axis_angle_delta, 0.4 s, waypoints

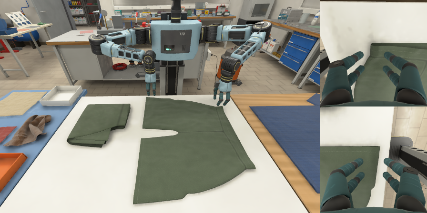R 316 -162 67, 0 1 -100, -100 1 0, 44, tips 19 -30 131, 19 30 131, -19 30 131, -19 -30 131. L 429 243 67, 0 0 -100, 100 -1 0, 44, tips 19 30 131, 19 -30 131, -19 -30 131, -19 30 131. Base. Camera 1107 -108 571, -78 0 -62, 1 100 -1

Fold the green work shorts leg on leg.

right position: 0.0 -0.2 -5.1; gripper: 4.4; thumb: 0.0 0.0 0.0; index: 0.0 0.0 0.0; middle: 0.0 0.0 0.0; ring: 0.0 0.0 0.0
left position: 0.2 0.2 -5.0; thumb: 0.0 0.0 0.0; index: 0.0 0.0 0.0; middle: 0.0 0.0 0.0; ring: 0.0 0.0 0.0
base: 0.0 0.0 0.0
